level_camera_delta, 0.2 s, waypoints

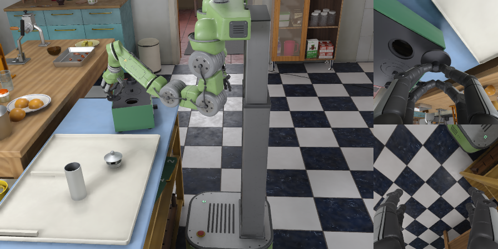R 149 1032 2224, 0 100 0, -76 0 -65, 126, tips 18 -74 147, 18 74 147, -18 74 147, -18 -74 147. L -395 766 1706, -26 91 33, -79 -1 -61, 10, tips 18 13 146, 18 -14 146, -18 -6 143, -18 6 143. Base. Camera 1756, -3 49 87, 100 5 0

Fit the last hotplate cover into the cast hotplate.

R500500500i500500500m500500500r500500500 L540502536500517500490t500488495i500518492m500510495r500490495 B500500500
